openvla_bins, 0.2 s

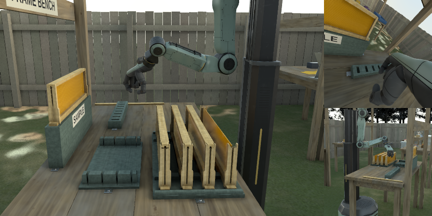R -130 -69 1361, -2 96 26, -74 -19 64, 23, tips 22 27 129, 23 86 131, 8 52 90, -13 48 80. Base. Camera 440, 0 -97 -26

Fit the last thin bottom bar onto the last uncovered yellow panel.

117 127 159 129 141 132 51 128 128 128 128 128 128 128 128 128 128 128 128 128 128 128
